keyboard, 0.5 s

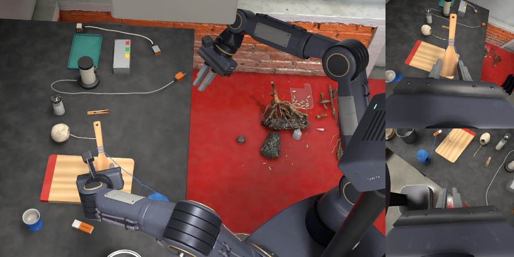R 65 1259 985, -48 79 -38, -62 -1 78, 13. L -197 1288 709, -7 67 74, 98 -11 19, 38. Camera 2309, 3 83 55, 100 -3 0

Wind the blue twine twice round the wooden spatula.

L> a25 f5 s20 k5 q19 l1 x10
